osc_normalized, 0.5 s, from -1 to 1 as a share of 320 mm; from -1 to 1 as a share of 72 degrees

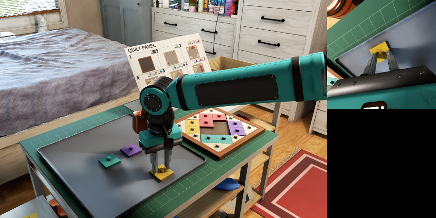R 620 308 893, 0 0 -100, 19 98 0, 30. Camera 92 699 1411, 71 -54 -45, -61 -79 -1

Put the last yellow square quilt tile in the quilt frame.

[0.000, 0.000, -0.015, -0.002, 0.001, 0.000, 0.82]
